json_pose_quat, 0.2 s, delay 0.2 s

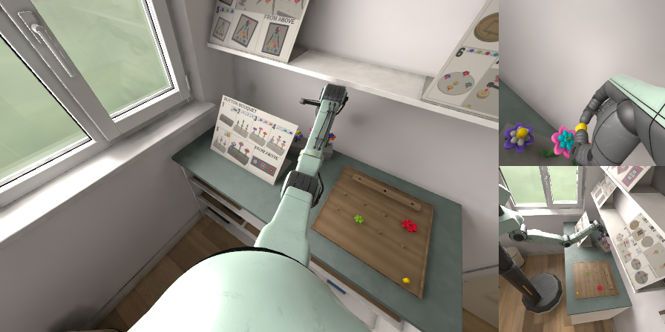R 827 -333 1026, 12 -4 -99, 89 -45 12, 3, tips 22 40 128, 24 70 130, 8 54 76, -13 52 68. Base. Camera 107 0 1559, 64 0 -77, 0 -100 0
{"arm": {"position": [0.827, -0.333, 1.026], "rotation": [0.049, 0.850, 0.524, 0.038], "gripper": 0.003, "thumb": [0.022, 0.040, 0.128], "index": [0.024, 0.070, 0.130], "middle": [0.008, 0.054, 0.076], "ring": [-0.013, 0.052, 0.068]}, "base": [0.000, 0.000, 0.000]}

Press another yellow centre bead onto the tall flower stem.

{"arm": {"position": [0.826, -0.331, 1.013], "rotation": [0.010, 0.912, 0.410, 0.007], "gripper": 0.000, "thumb": [0.023, 0.046, 0.126], "index": [0.025, 0.064, 0.128]}}
